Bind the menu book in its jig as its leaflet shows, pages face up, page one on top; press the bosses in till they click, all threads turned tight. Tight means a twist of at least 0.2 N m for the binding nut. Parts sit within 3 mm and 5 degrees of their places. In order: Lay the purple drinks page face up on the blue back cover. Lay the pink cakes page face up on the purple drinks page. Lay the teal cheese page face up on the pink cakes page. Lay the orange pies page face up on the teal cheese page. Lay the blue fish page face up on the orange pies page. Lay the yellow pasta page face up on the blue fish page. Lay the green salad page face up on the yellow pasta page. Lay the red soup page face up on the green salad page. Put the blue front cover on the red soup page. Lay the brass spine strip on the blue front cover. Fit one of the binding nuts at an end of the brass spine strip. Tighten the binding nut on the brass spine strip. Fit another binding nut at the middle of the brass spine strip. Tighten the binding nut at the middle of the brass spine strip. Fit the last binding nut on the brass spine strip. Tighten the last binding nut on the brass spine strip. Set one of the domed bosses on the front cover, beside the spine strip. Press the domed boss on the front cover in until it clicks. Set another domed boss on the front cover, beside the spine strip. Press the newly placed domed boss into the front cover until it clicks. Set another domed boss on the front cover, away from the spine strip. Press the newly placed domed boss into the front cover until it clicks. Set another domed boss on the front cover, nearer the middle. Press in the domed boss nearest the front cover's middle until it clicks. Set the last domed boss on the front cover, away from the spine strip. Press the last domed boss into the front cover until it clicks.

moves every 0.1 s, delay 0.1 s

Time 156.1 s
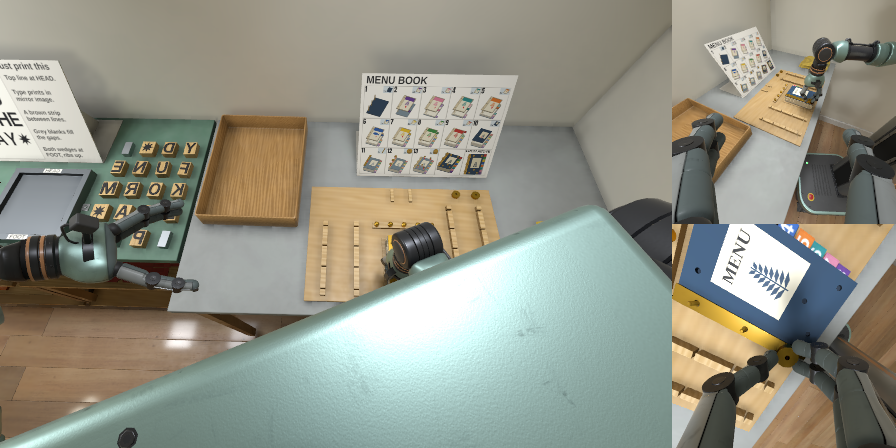C563 R535684304500600500553500415015t500485646i512517646m488517646e564619230 L434614301581550532537500407126t500575645i512426647m488426647e394611207

R501497498500466500500t500497499i500503499m500503499
R501496498500451500500m500503499
R500496498500444500500t500498499i500501500m500502500
R500496498499443500500i500499500m500500501
R501497498500442500500t500497500i500499501
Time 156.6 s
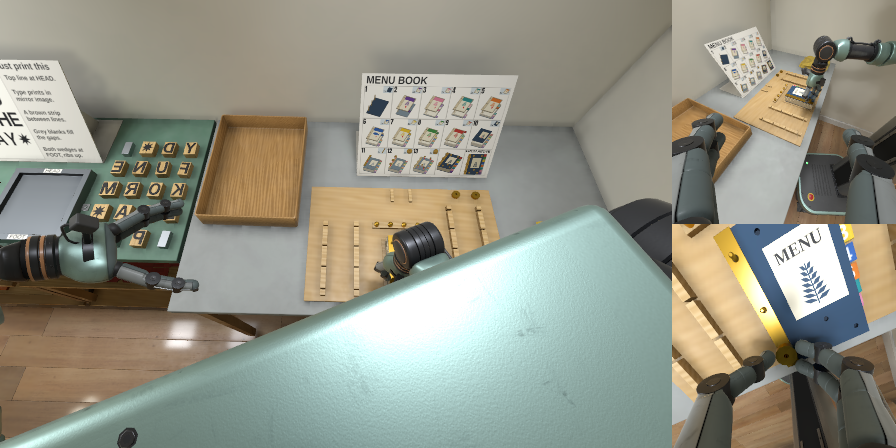C563 R535682304500600500597500476022t500481645i512520646m488521645e563619230 L434614301581550532537500407126t500575645i512426647m488426647e394611207

R501499499500442500500i500500501
R501500498500443500500
R501499498500443500500i500501500m500501500
R502499498500442500500
R502500499500443500500
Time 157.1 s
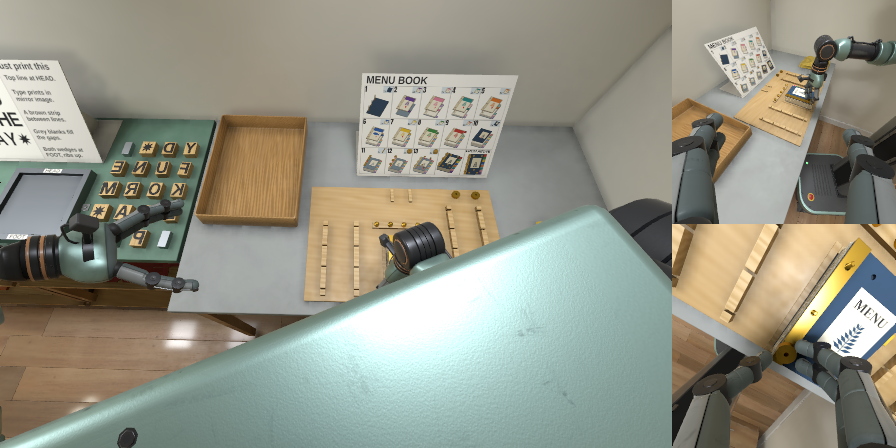C563 R535682303500600500568500573025t500479645i512520646m488520646e563619229 L434614301581550532537500407126t500575645i512426647m488426647e394611207

R502500499500442500500
R502500499500441500500
R502499500500443500500
R502499500500443500500
R502499500500443500500
